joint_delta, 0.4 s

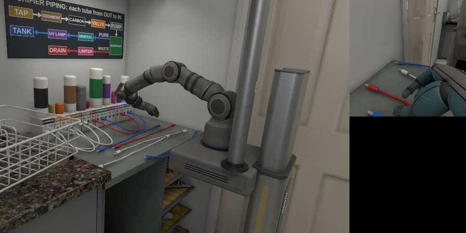R joints 6 62 7 59 135 -101 19, 497 -171 77, 6 -70 -71, -100 -8 -1, 8, tips 13 25 104, 13 54 105, 6 36 62. Torso joints 580. Base. Camera -292 973 447, 49 -84 -26, -85 -52 9

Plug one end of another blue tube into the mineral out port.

R525567488465471557481504t500497500i500502500m500499500 B500500500
